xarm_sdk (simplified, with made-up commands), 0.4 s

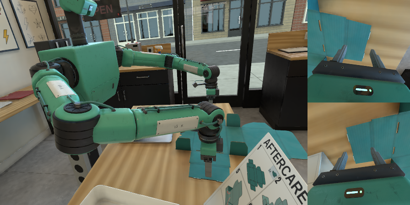R 672 -224 50, 0 7 -100, -3 100 7, 70. L 655 269 51, 0 -7 -100, -3 100 -7, 70. Base. Camera 699 -760 525, -34 86 -38, 94 32 -11
right.set_servo_cartesian([671.7, -224.0, 50.0, 175.9, 0.4, -178.2])
right.set_gripper_position(541)
left.set_servo_cartesian([655.2, 268.6, 50.8, -176.2, 0.1, -178.2])
left.set_gripper_position(541)
base.move(0.0, 0.0, 0.0)

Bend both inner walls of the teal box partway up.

right.set_servo_cartesian([671.1, -220.4, 18.6, 176.2, -0.1, -178.2])
left.set_servo_cartesian([655.6, 264.1, 19.2, -176.2, 0.1, -178.3])
base.move(-0.1, 0.0, 0.0)
